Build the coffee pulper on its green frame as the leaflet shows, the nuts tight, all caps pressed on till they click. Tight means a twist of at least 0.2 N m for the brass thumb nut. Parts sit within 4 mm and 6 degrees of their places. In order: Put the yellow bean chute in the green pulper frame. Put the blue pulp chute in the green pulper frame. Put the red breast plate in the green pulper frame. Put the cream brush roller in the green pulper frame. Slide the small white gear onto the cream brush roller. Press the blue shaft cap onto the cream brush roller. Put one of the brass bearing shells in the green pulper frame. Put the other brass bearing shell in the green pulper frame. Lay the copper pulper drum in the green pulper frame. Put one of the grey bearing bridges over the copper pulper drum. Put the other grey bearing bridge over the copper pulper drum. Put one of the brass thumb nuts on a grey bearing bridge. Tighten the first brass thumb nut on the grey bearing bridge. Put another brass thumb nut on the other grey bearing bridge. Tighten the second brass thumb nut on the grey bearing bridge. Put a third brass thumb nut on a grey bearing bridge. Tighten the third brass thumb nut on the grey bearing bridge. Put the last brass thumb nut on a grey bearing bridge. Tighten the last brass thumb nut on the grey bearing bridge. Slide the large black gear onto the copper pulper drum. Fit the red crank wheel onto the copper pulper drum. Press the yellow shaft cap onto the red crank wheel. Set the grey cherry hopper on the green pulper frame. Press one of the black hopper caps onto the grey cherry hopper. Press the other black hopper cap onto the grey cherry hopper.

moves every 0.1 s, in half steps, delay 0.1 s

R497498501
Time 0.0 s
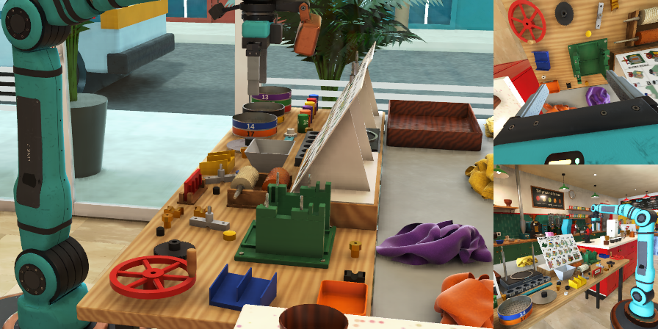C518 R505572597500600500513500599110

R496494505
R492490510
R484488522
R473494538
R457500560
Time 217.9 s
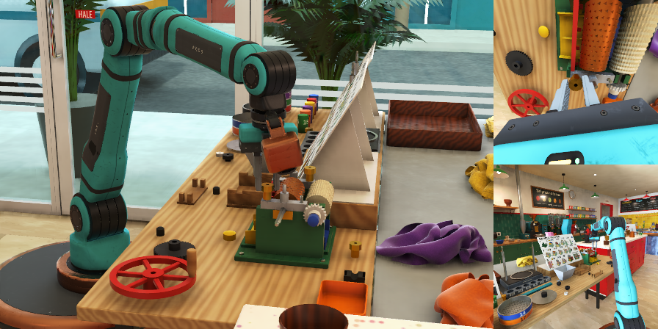C518 R510623595500600501600500500025

R498500499499632502500
R498500499499632502500
R498500499499632502500
R497500501499632502500
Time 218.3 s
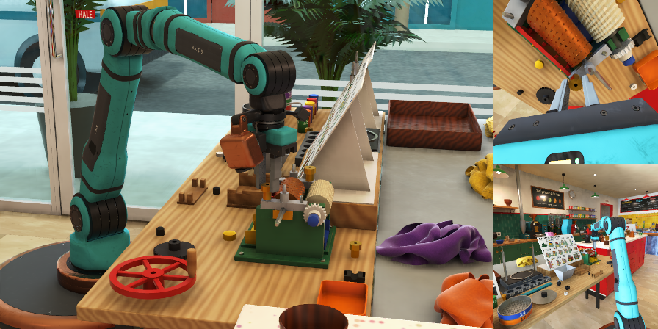C518 R510623595500600501567500426025

R497500501499632502500
R497500501499634502500
R497500501499634502500
R497500501500626500500
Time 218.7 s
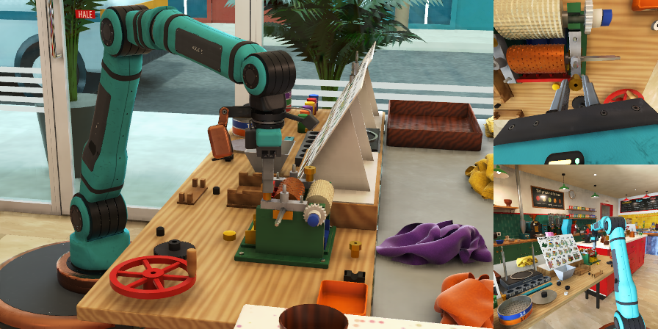C518 R510623595500600500491500400025

R497500501500586500500
R497500501500534500510
R497500501500464500507
R497498501500412500500
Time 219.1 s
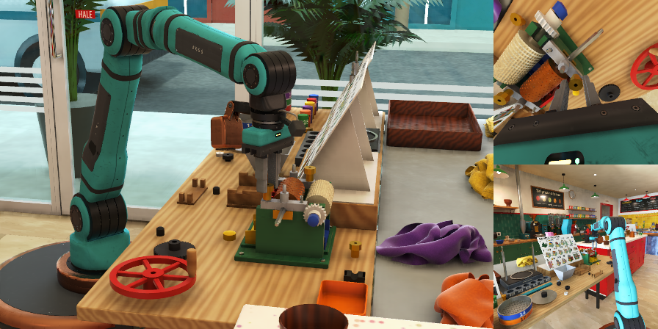C518 R510623595500600500438500421035

R497496501500380500500
R499496502500370500500
R499496504500368500500
R499496504500368500500
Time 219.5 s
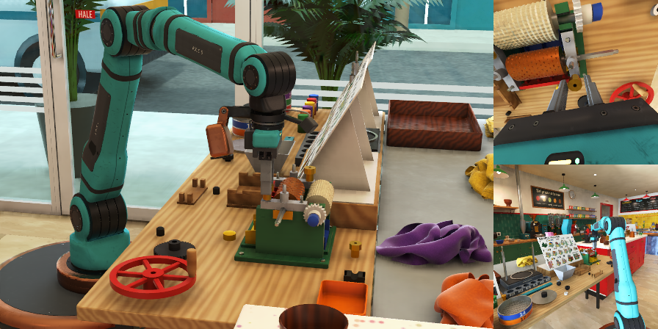C518 R510624595500600500498500400032

R497496503498368499500
R497496501498368499500
R497496501500370500500
R499496502500370500500
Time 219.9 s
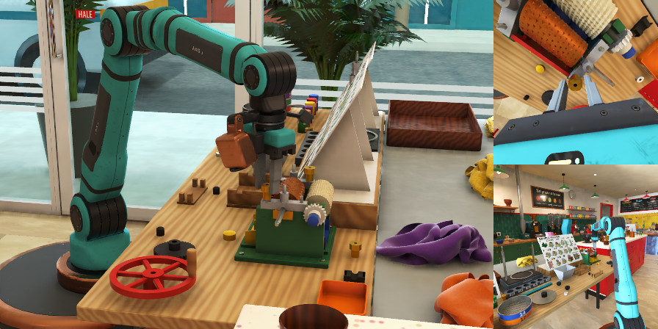C518 R510624595500600500573500431032

R499498502501370498500
R499496504501368498500
R497496503501368498500
R497496501500368500500
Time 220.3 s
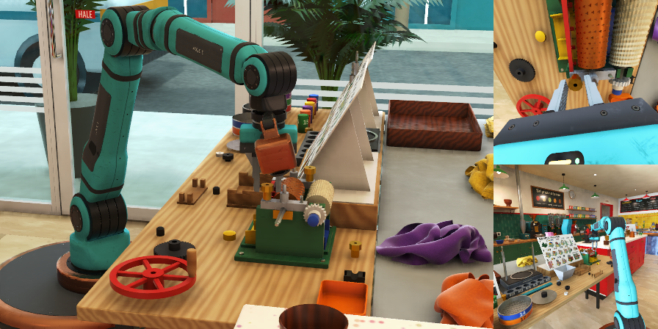C518 R510624595500600501600500507032

R497496501498370499500
R499496502500370500500
R499496504501370498500
R497498501501370498500
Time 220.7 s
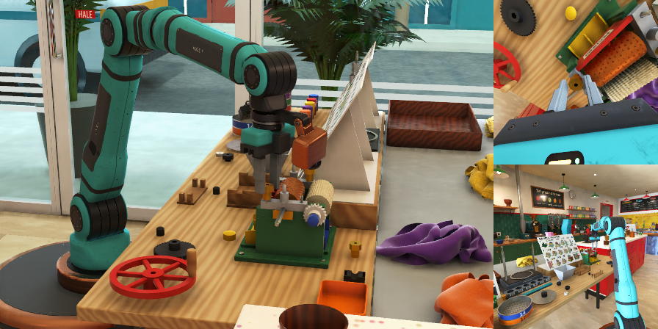C518 R510623595499600500562500579032

R497498501501368498500
R497496501500368500500
R499496502500368500500
R499496502500370500500
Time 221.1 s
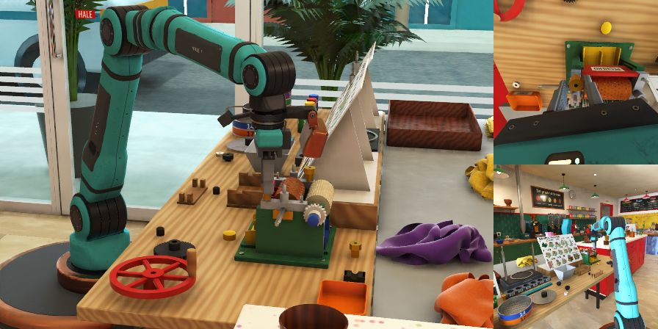C518 R510623595500600500483500599032

R499496502500370500500
R497496501500370500500
R497496501500368500500
R497496501500368500500
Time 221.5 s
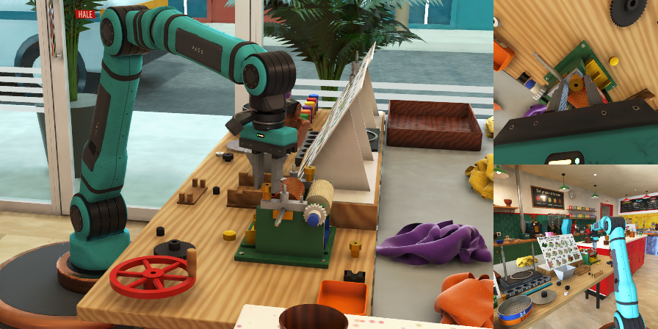C518 R510623595500600500416500554032

R499496502500370500500
R499498502500378500500
R499498504499416502500
R499498504499458502500
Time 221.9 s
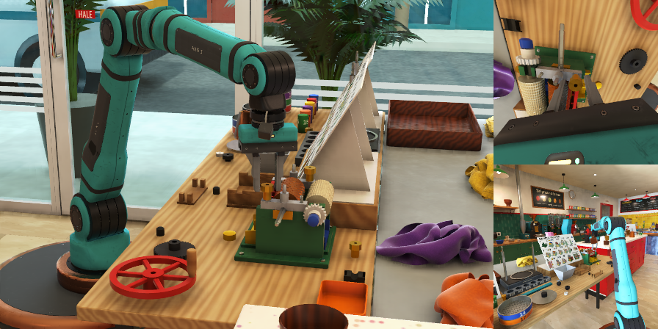C518 R510623595501600500403501475032

R499496504
hold
hold
R497496501500548500468
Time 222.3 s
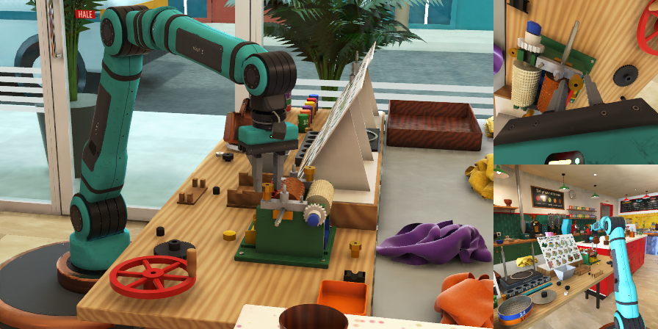C518 R510623595500600500409500458032

R497496501500594500500
R497498501500626500500
R497498501500630500500
R497498501500632500500
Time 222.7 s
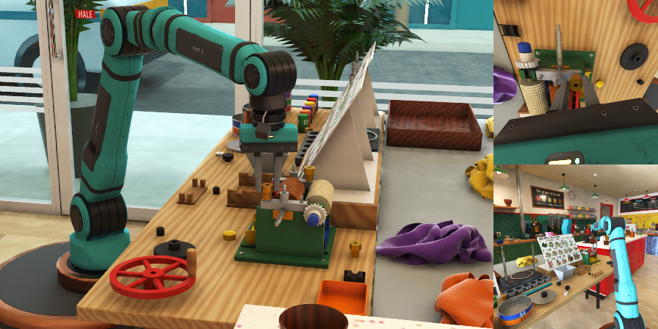C518 R510623595500600500400500502025

R499498502500632500500
R499498502500632500500
R499498502500630500500
R499498502500630500500
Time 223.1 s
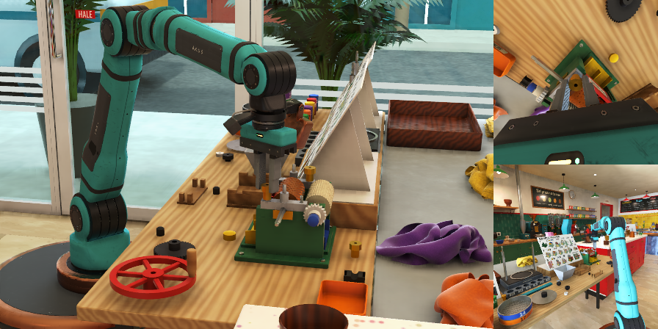C518 R510623595500600500435500576025

R499498502500630500500
R499498502500632500500
R499498502500632500500
R497498501500632500500
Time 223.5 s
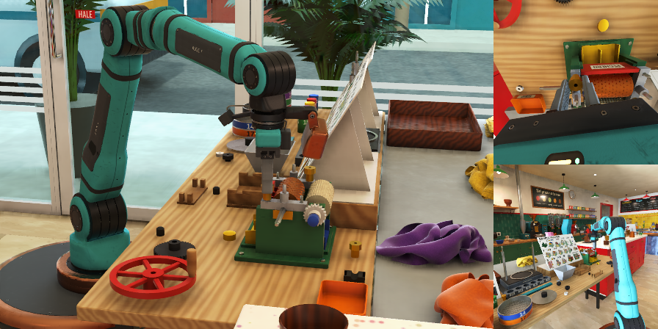C518 R510623595500600500512500599025

R498498499499630502500
R498498499499630502500
R500498500499630502500
R500498500497632501500
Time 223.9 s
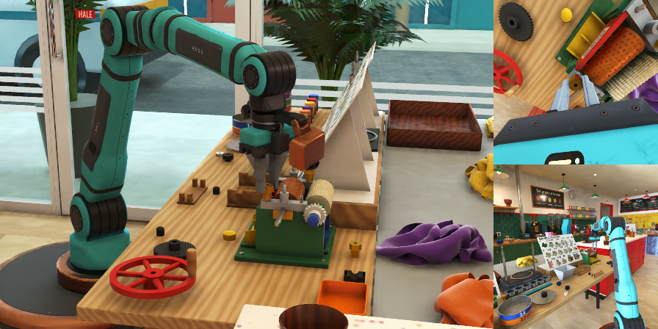C518 R510623595500600501587499550025

R498498499497632501500
R498498499497632501500
R498498499499630502500
R498498499499630502500
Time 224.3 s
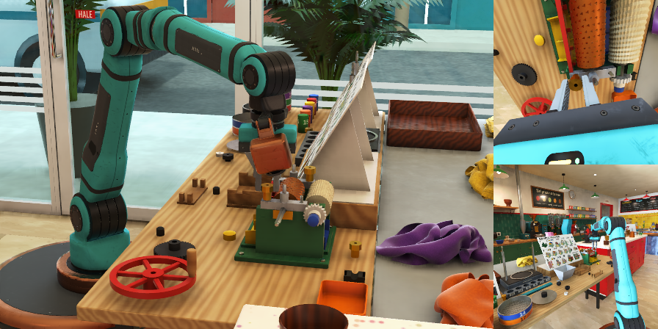C518 R510623595501600501598500479025

R498498499499632502500
R497498501499632502500
R497498501499632502500
R497498501501630503500
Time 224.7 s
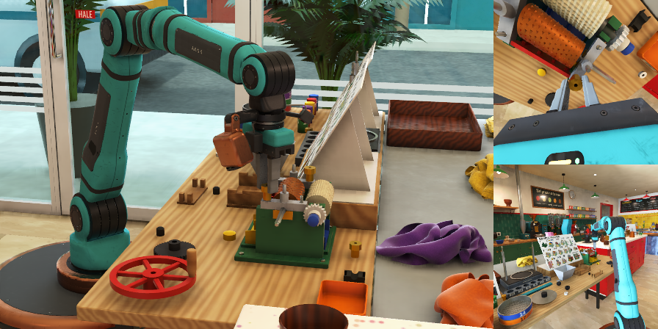C518 R510623595501600500550500413025

R497498501501630503500
R497498501501630503500
R497498501500624500500
R497498501500586500500
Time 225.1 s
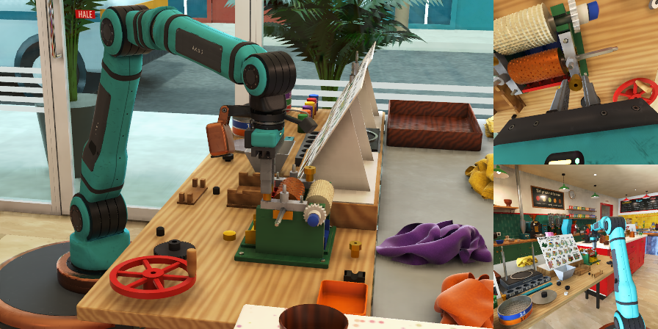C518 R510624595500600500470500405025

R497498501500534500510
R497496501500464500507
R497496501500410500500
R499496502500378500500
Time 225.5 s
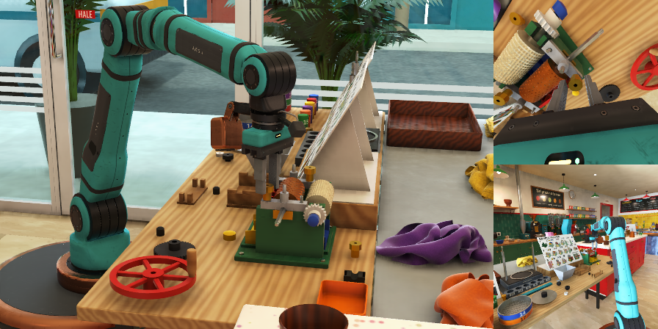C518 R510624595500600500443500418032

R499496502500370500500
R499498502500368500500
R497496503500368500500
R497496503500368500500
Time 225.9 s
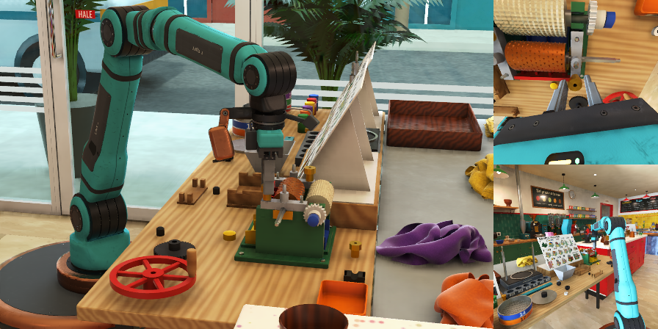C518 R510624595500600500518500402032

R497496503498370499500
R499496502499370497500
R499496502501368498500
R499496502500368500500
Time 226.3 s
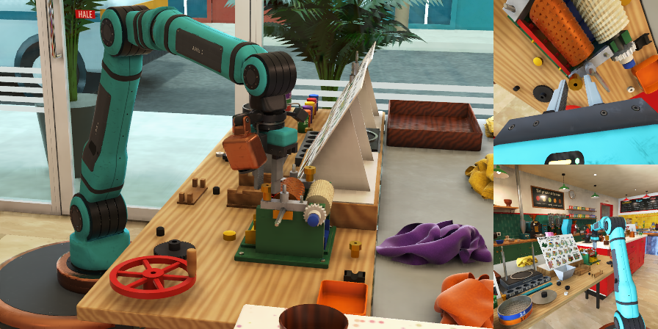C518 R510623595500600500585500447032

R497498501500368500500
R497498503498370499500
R497496503501370498500
R499496502501370498500
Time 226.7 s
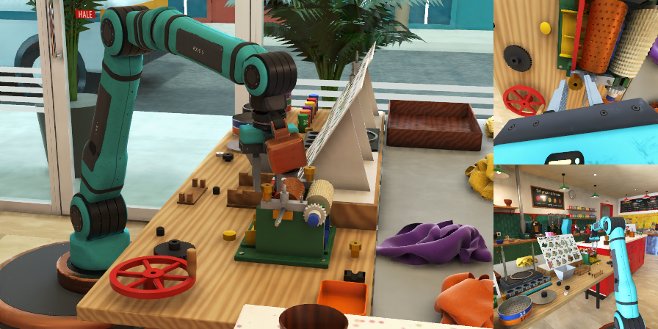C518 R510624595499600500596500528032

R499496502500368500500
R497498501500368500500
R497496503500370500500
R497496501501370498500
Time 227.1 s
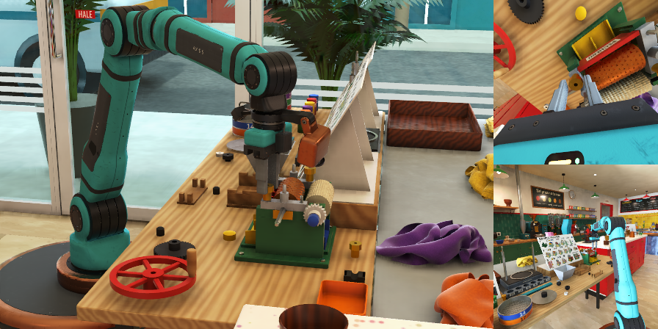C518 R510624595499600500544500590032

R499496502501370498500
R499496502500368500500
R499496502500368500500
R497496501500368500500
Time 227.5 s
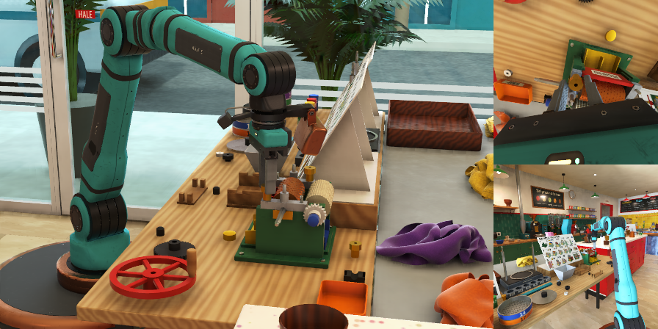C518 R510623595500600500463500593032

R497496501500370500500
R497498501500370500500
R499498502500370500500
R499498502500368500500
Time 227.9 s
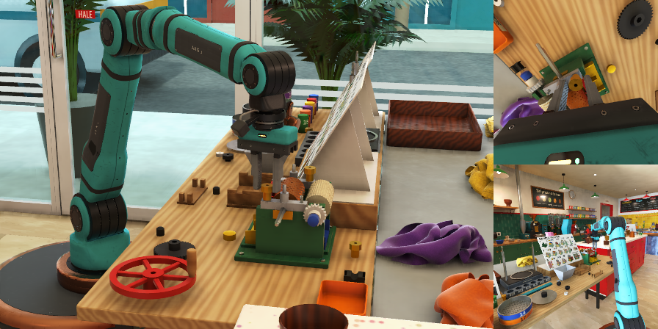C518 R510623595500600500406500535032

R499496502500376500500
R499496502499416502500
R497496501499460502500
hold
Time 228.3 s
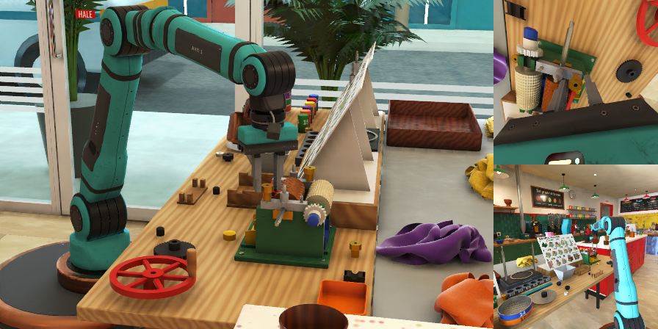C518 R510623595500600500408500462032

R497496503
hold
R499496504500508500468
R499498502500546500500
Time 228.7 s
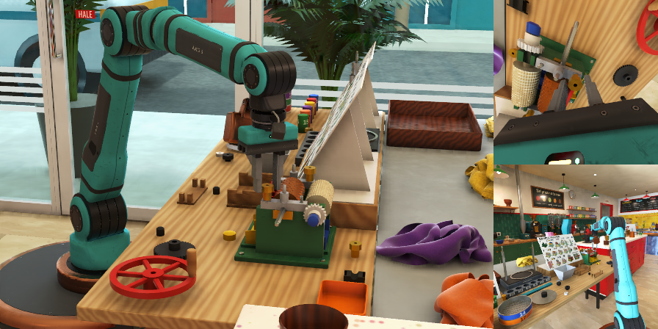C518 R510623595500600500409500458032

R499498502500590500500
R497498501500622500500
R497498501500630500500
R497498501500632500500
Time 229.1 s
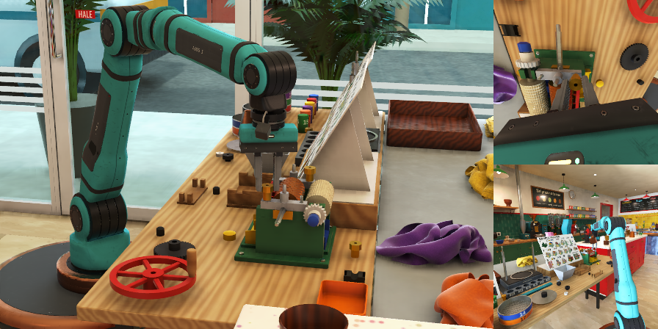C518 R510623595500600500400500502023

R497498501500632500500
R499498502500632500500
R499498502500630500500
R499498502500630500500
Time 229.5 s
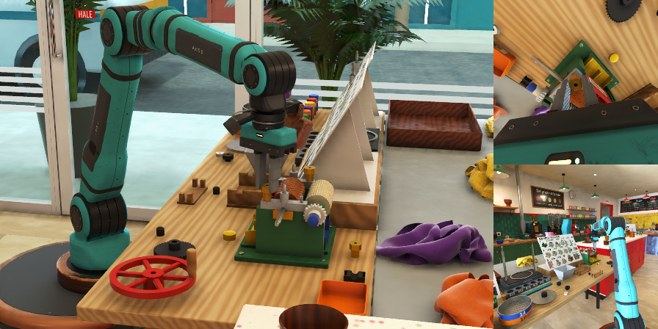C518 R510623595500600500435500576023

R499498502500630500500
R497498501500632500500
R497498501500632500500
R497498501500632500500
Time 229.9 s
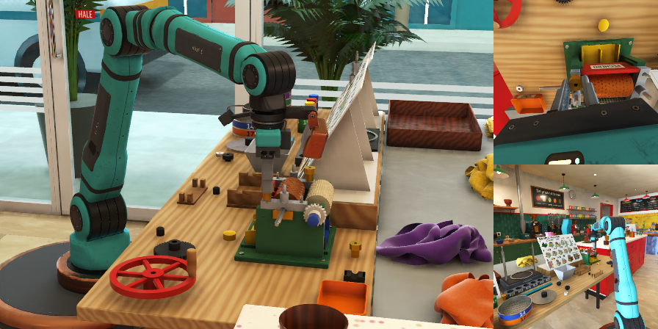C518 R510623595500600500512500599023

R499498502500630500500
R500498500500630500500
R500498500500630500500
R498498499500632500500
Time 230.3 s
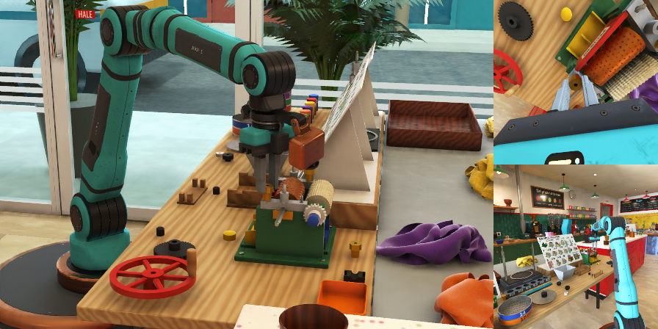C518 R510623595500600500581500558023

R498498499500632500500
R498498499500632500500
R498498499500630500500
R497498501500630500500
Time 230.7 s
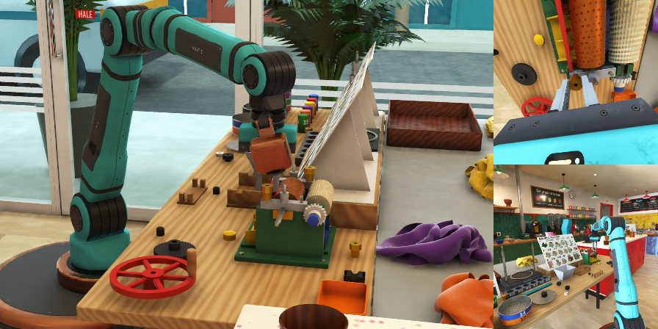C518 R510623595500600500598500479023

R497498501500632500500
R497498501500632500500
R497498501502632501500
R497498501502630501500
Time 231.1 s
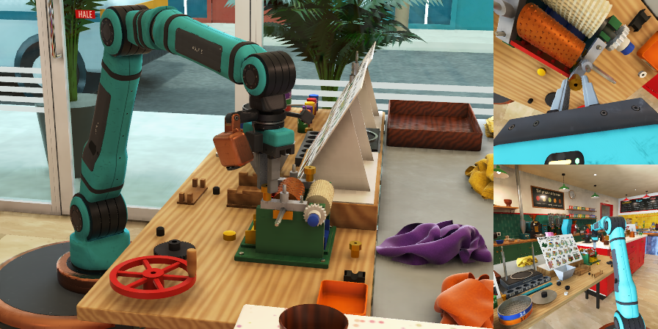C518 R510623595500600500550500413023

R497498501502630501500
R497498501502630501500
R497498501502624501500
R497498501500586500500
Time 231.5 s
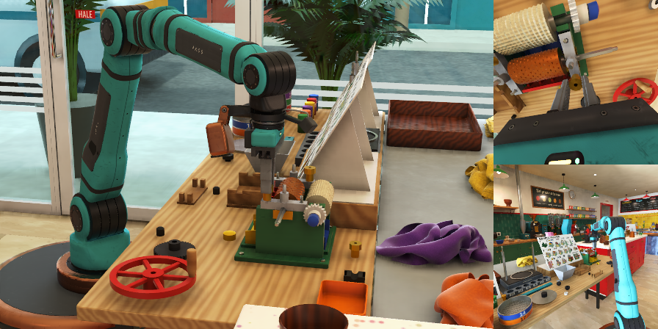C518 R510623595500600500470500405023

R497498501500534500510
R497498501500468500509
R497498501502420501500
R499496502500390500500
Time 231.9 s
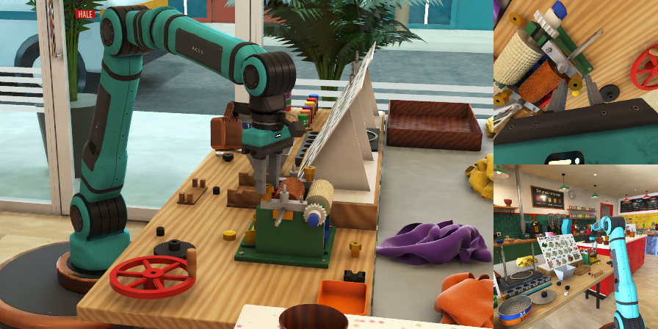C518 R510624595500600500443500418032

R499496502500382500500
R499494504500380500500
R497496503500382500500
R499496502500382500500
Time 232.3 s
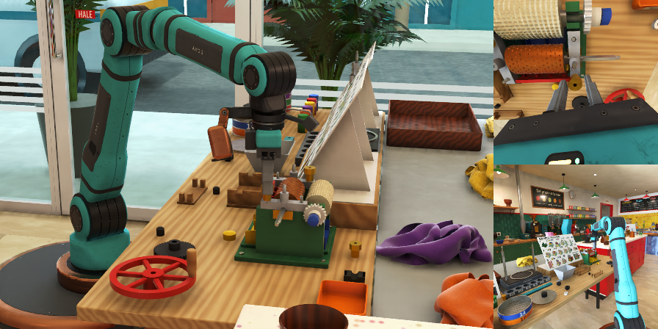C518 R510624595500600500510500401032

R497498501500382500500
R499496502500382500500
R497496503499382497500
R499496504499382497500
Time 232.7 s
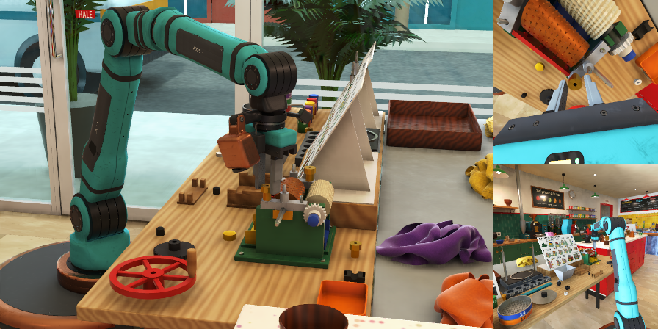C518 R510624595499600501575501434032

R497496503501382498500
R499496502500382500500
R497498501500382500500
R497496501498382499500
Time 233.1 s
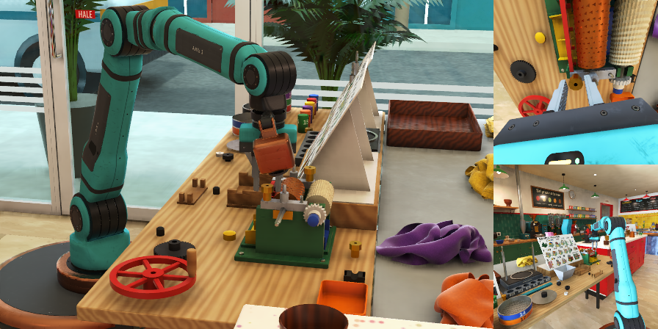C518 R510623595500600501600500503032

R497496501501382498500
R499496502501382498500
R499498502500388500500
R499496504500422500500
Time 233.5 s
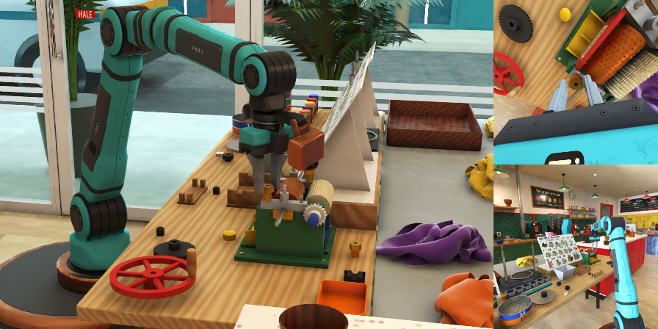C518 R510623595500600500571500571032

R497496503500470500468
R497496501500538500500
R497498501500590500500
R497498501500622500500
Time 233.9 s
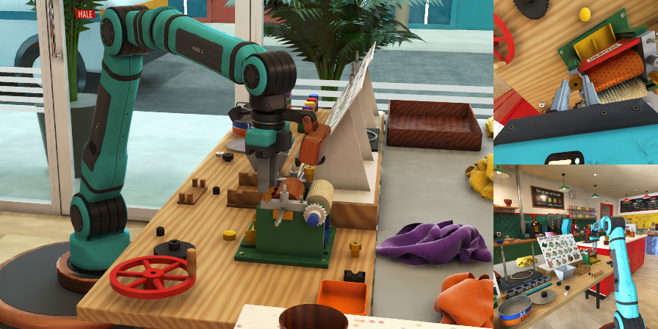C518 R510623595500600500549500587025

R497498501500630500500
R497498501500630500500
R497498501500630500500
R497498501500630500500
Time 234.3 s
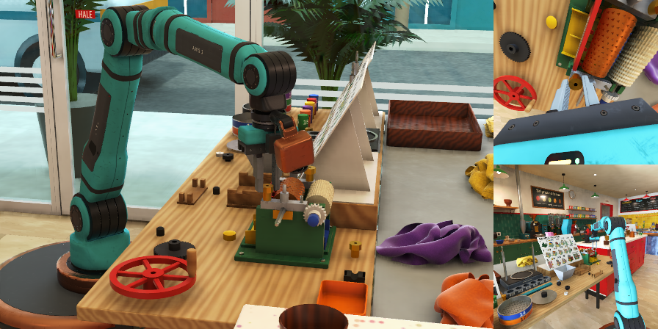C518 R510623595500600501596500526024

R497498501500630500500
R497498501499630502500
R497498501499630502500
R499498502499630502500
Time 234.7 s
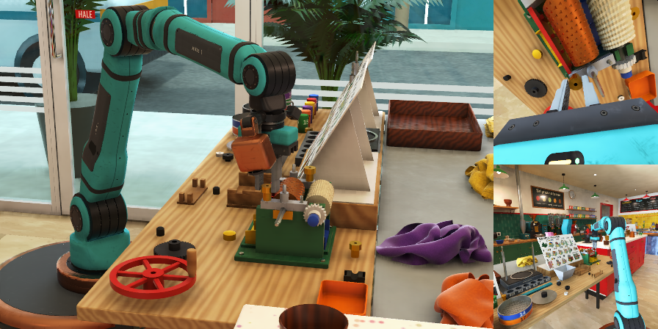C518 R510623595500600501585500447024

R499498502498624499500
R499498502500586500500
R499498502500544500500
hold
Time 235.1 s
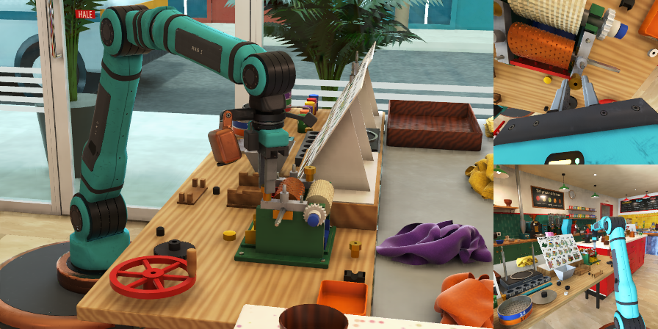C518 R510623595500600500528500404024

hold
hold
R499498502500536500500
R499498502500564500500
